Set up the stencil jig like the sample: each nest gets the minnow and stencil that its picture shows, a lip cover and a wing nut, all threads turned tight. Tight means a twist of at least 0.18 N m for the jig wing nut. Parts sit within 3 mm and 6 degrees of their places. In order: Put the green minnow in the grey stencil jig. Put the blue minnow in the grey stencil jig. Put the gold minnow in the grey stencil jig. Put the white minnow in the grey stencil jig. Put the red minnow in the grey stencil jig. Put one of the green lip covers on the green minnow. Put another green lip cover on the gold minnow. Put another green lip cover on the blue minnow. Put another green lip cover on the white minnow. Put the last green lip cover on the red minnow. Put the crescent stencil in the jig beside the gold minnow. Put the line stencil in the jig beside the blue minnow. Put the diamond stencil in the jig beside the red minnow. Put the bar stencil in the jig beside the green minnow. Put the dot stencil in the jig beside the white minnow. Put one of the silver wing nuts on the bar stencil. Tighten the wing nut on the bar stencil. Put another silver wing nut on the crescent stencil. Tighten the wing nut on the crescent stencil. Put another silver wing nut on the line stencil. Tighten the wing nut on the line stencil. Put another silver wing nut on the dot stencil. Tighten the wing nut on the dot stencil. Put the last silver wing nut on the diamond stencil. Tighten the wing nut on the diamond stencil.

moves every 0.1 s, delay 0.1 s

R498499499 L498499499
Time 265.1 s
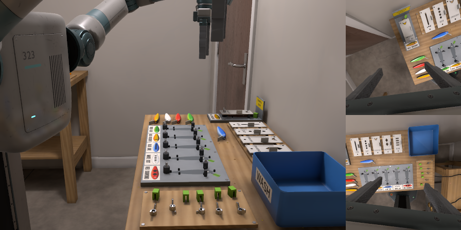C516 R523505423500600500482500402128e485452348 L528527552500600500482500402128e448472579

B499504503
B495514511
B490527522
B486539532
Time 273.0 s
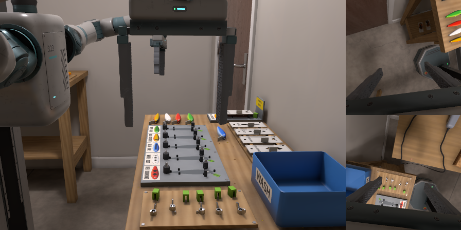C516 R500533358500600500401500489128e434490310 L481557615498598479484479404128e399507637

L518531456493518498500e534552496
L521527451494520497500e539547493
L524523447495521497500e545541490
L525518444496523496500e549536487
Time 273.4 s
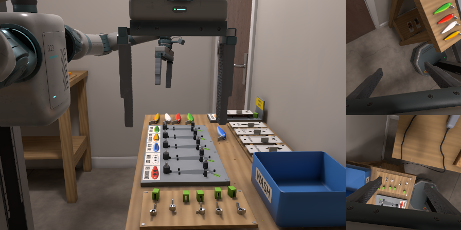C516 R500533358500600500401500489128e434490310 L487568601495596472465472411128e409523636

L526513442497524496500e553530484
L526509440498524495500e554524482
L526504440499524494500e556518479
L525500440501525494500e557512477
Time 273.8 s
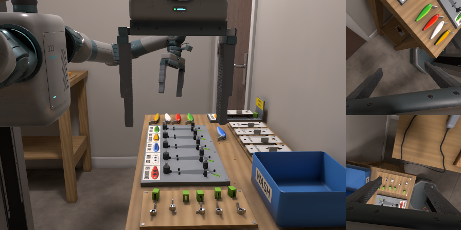C516 R500533358500600500401500489128e434490310 L496574582491595470442470424128e425534632

L523496442502525494500e557506475
L522493444503524493500e555501474
L519490447504523493500e553496473
L517488450505523493500e551491472
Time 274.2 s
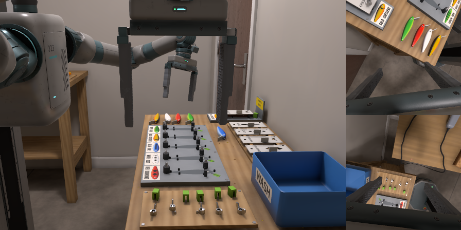C516 R500533357500600500401500489128e434490310 L504573563489596475421476444128e444537624

L515487454506522493500e548487472
L513486457507520493500e544484473
L511486462507519493500e540483473
L510486466507517494500e536482474
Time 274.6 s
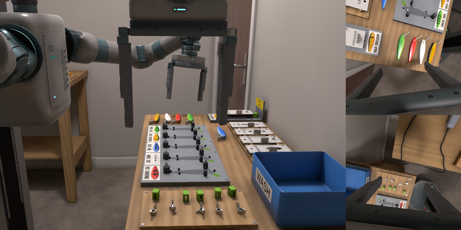C516 R500533357500600500401500489128e434490310 L510570547491598484408486465128e460533615

L508486470506516495500e532482475
L507488474506514495500e527483478
L505489479506512495500e523484480
L504490483505510496500e518485484
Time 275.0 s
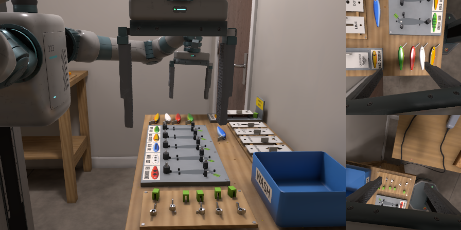C516 R500533357500600500401500489128e434490310 L513565536495600493402494482128e471527607

L502491486504508497500e515488486
L502493490503506497500e511491489
L501496493502504498500e508494492
L500497497
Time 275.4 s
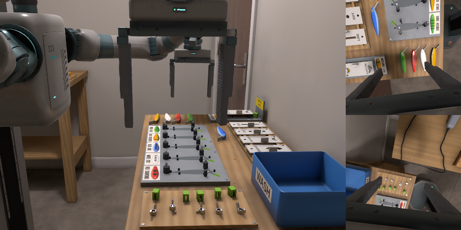C516 R500533357500600500401500489128e434490310 L514562531499600499400499492128e477523602

hold
hold
hold
hold
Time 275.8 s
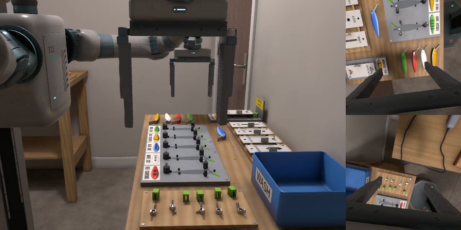C516 R500533357500600500401500489128e434491310 L515562530500600500400500494128e477522602

hold
hold
L498499501
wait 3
L499507501500500500460e499498501
L499516501500500500460e496493505
L499531501500500500460e494493507
L498541502500500499460e493501507
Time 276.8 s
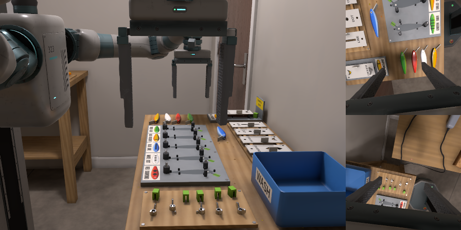C516 R500533357500600500401500489128e434491310 L515564530500600500400500494095e477521602

L498541502500500499460
L498533501500500500476
L499520501
hold
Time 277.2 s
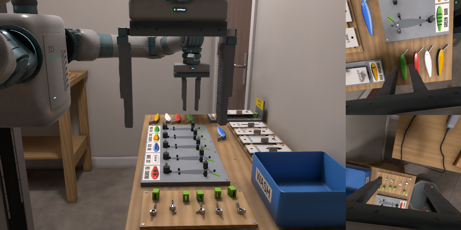C516 R500533357500600500401500489128e434491310 L514577530500600500400500494033e475522604

hold
hold
hold
L499503500
L499508500499500499500
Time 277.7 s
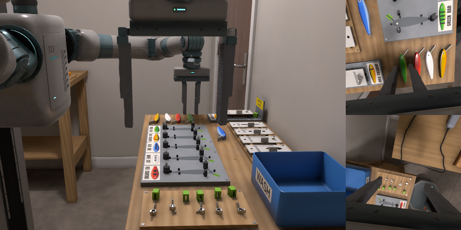C516 R500533357500600500401500489128e434491310 L514579530500600500400500494033e475523604

L499512500
L499513501
L499512501
L499510500
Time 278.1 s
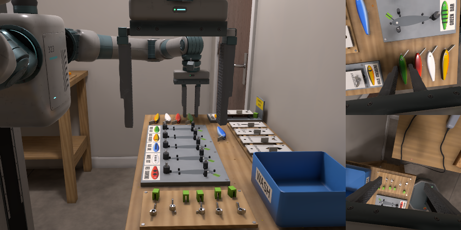C516 R500533357500600500401500489128e434491310 L514583530500600500400500494033e474525605

L499506500
hold
L499501501
hold
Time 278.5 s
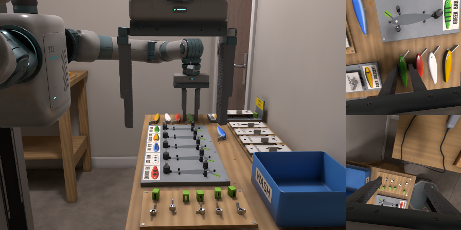C516 R500533357500600500401500489128e434491310 L514585530500600500400500494033e474527605

L499500501500500500493
hold
hold
L499499500500500500493
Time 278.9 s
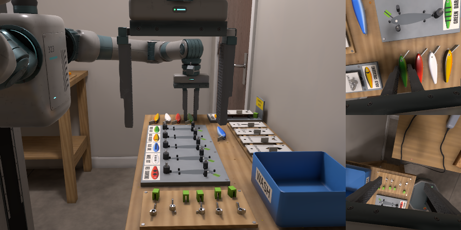C516 R500533357500600500401500489128e434491310 L514586530500600500400500494026e474527605

hold
L499499501500500500493
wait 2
L499492501
L499485500
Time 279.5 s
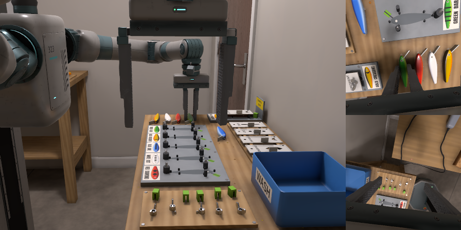C516 R500533357500600500401500489128e434491310 L514585530500600500400500494023e474527605

L499478499500494500500
L499476497500488500500
L498477494500482500500
L497481491500479500500
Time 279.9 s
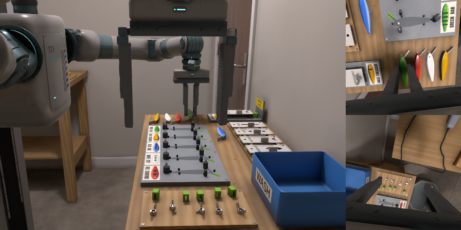C516 R500533357500600500401500489128e434491310 L514580530500600500401500488023e474524604

L497485487500477500500
L496488484500476500500
L496492482500476500500
L495495481500476500500
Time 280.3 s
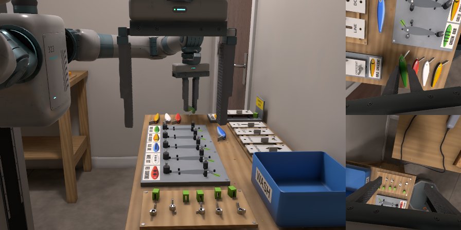C516 R500533357500600500401500489128e434491310 L514574526500600500407500464023e477522602

L495497481500477500500
L495498481499477500500
L495498480499476500500e511497486
L496499480499476500500
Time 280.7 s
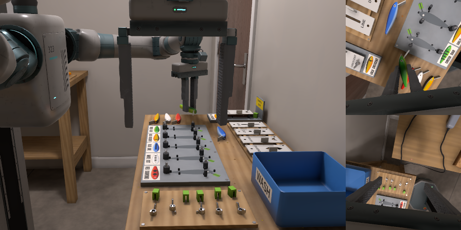C516 R500533357500600500401500489128e434491310 L513573520501600500420501440023e481522597

L496499480500476500500
L496499480500476500500
L495499481500476500500
L495499481499476500500
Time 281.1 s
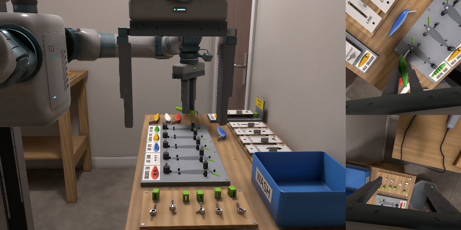C516 R500533357500600500401500489128e434490310 L512573513501600500440500420023e485521592

L495500481499476500500
L495500480499476501500
L495500480500476501500
L495500480500477500500
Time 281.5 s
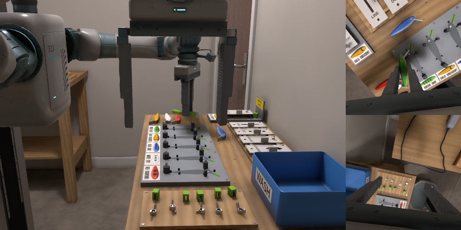C516 R500533357500600500401500489128e434490310 L510573506500600500464500407023e488521587

L496502481500477500500
L496505482500477500500
L497509487499480500500
L497511492499484500500
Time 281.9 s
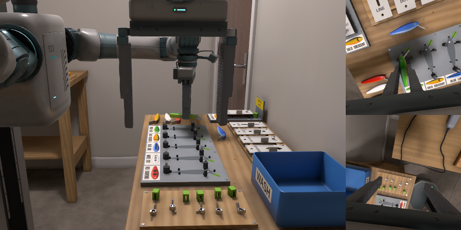C516 R500533357500600500401500489128e434490310 L509574499500600500490500401023e492522581

L498508497499490500500
hold
L499501500
hold
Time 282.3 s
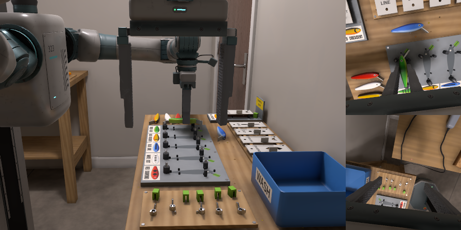C516 R500533357500600500401500489128e434490310 L509577497500600499504499400023e492524580

hold
L499502500501499500500
L499505500
L499509500
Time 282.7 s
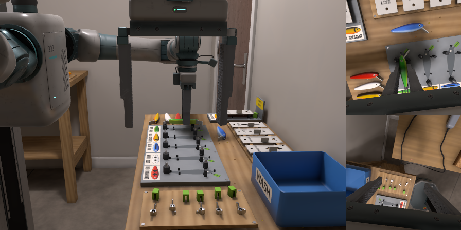C516 R500533357500600500401500489128e434490310 L509578497500600500505500400023e493524579

L499510501
L499509501500500499500
L499508501
L499506501
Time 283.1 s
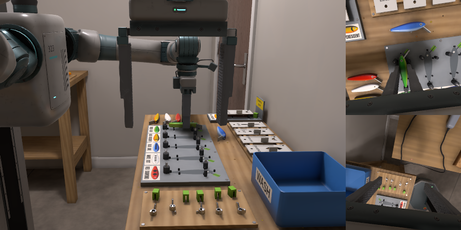C516 R500533357500600500401500489128e434490310 L509581497500600500506500400023e492526579

L499504501
L499502501
hold
hold
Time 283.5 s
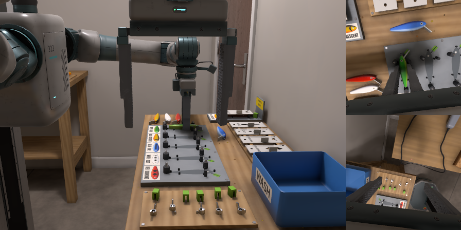C516 R500533357500600500401500489128e434490310 L509582497500600500506500400023e492527579

hold
L499500500500500500510
L499500500500500500508
hold
L499499501
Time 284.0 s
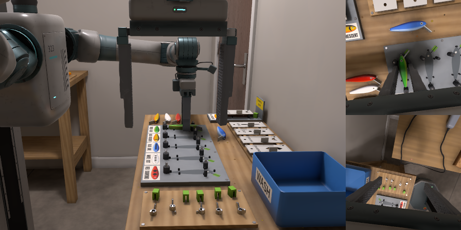C516 R500533357500600500401500489128e434490310 L509583497500600500506500400031e492527579

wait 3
L499492501
L499485501500501500500
L501479500500506500500
L503478499500512500503
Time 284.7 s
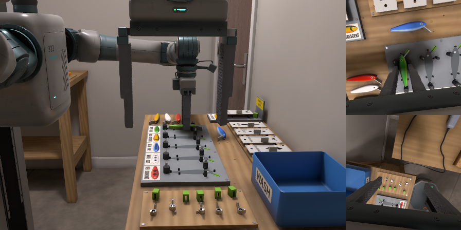C516 R500533357500600500401500489128e434490310 L509581497500600500505500400031e492526579

L508481498500517500500
L512487497500521500500
L515492497500523500500
L516496496500524500500
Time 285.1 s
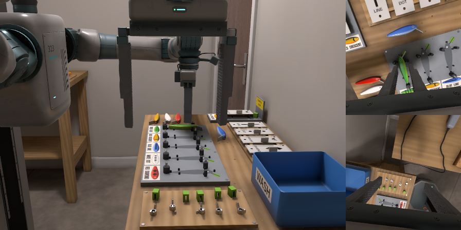C516 R500533357500600500401500489128e434490310 L511575496500600500489500401034e494522578

L517498496500524500500
L517499496500524500500
L517499496500524499500e504495492
L517499496500523499500
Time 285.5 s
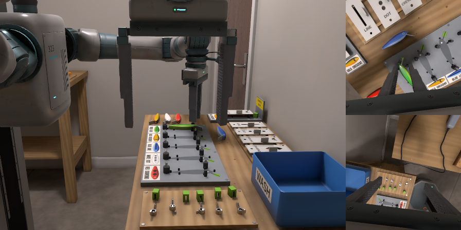C516 R500533357500600500401500489128e434490310 L517574494500600500462500408034e495521575

L517499496500523499500
L517499496500524500500
L517499496500524500500
L517499496500524500500
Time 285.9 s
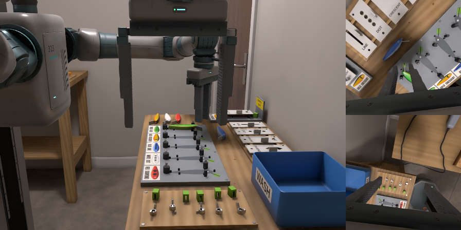C516 R500533357500600500401500489128e434490310 L523574493500600501438500421034e496520572

L516499496500524499500
L516499496500524499500
L517499496500524499500
L517500496500524500500
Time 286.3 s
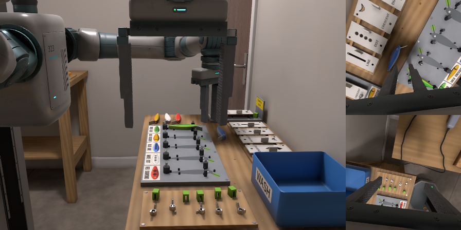C516 R500533357500600500401500489128e434490310 L529574491500600501419500441034e498520569

L517501496500523500500
L516502497499523500500
L515505497499524499500
L513508497500523499500
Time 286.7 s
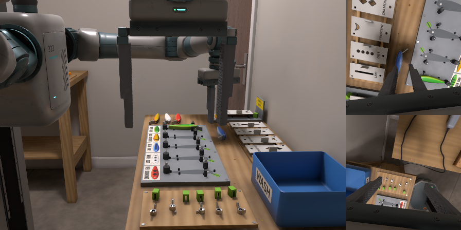C516 R500533357500600500401500489128e434490310 L535574490500600501406500465034e499519566

L509511498500521499500
L505512499500517499500
L502509500
L500505501500505500500
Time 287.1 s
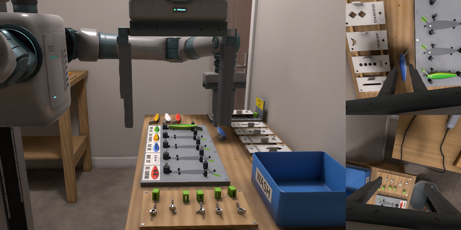C516 R500533357500600500401500489128e434490310 L538578489500600500401500489034e499521564

hold
hold
hold
L498503501
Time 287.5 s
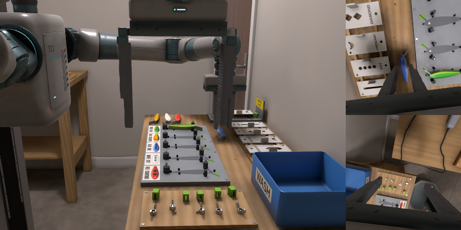C516 R500533357500600500401500489128e434490310 L539579489500600500400500493034e499522564

L497508501
L497512501
L498513501
L499512501
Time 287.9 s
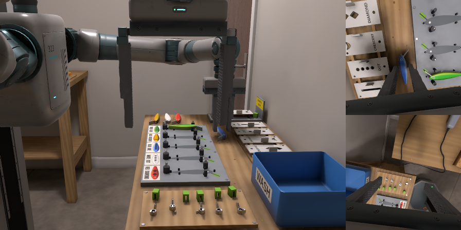C516 R500533357500600500401500489128e434490310 L538582489500600501400500493034e499523564

L499509501
L499506501
L499503501
hold
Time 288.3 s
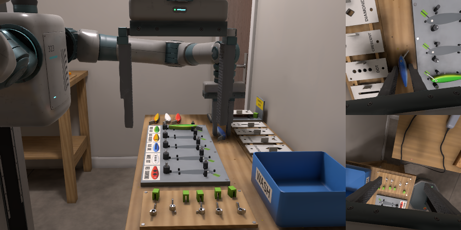C516 R500533357500600500401500489128e434490310 L538585489500600500400500493034e499525564

hold
L499499501500499500493
hold
L499499501499500500493
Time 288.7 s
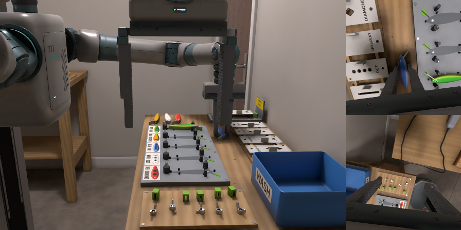C516 R500533357500600500401500489128e434490310 L538586489500600501400500493027e499526564

Le500497501
L499499501500500500493
hold
hold
